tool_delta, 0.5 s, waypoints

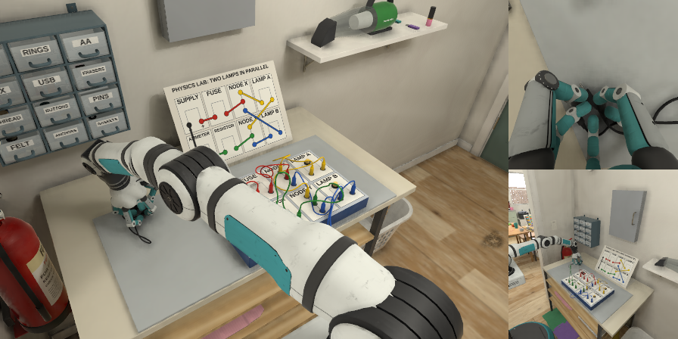R -316 794 773, 20 96 22, -64 29 -71, 36, tips 0 -26 133, 13 -4 140, 15 21 132, -15 21 133, -11 -3 138. Base. Camera 811, 1 63 77, 100 -1 0

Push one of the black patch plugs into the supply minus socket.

R500502504t500500500i498501499m500500500r500501500l502501499 B500500500
